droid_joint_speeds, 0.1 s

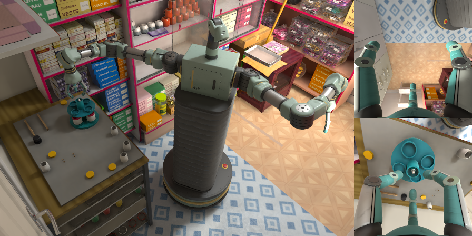R joints 70 92 -56 75 134 -130 -14, 311 -688 223, 1 0 -100, 72 70 1, 50, tips 0 -33 146, 29 16 146, -29 16 146. L joints 101 41 71 115 37 119 71, 49 607 244, 0 0 -100, 0 -100 0, 142, tips 0 82 147, 71 -41 147, -71 -41 147. Torso joints 358. Base. Camera 1296 254 1270, -67 -23 -70, -34 94 3

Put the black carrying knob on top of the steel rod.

[0.00, -0.07, -0.01, -0.14, -0.05, 0.01, -0.09, 0.65, 0.000, 0.000, 0.000, 0.000, 0.000, 0.000, 0.000, 0.000, 0.000, 0.00, -0.07, -0.03, 0.08, -0.02, 0.00, -0.01, 0.00, 0.000, 0.000, 0.000, 0.000, 0.000, 0.000, 0.000, 0.000, 0.000, 0.000, 0.060, -0.110, 0.12]
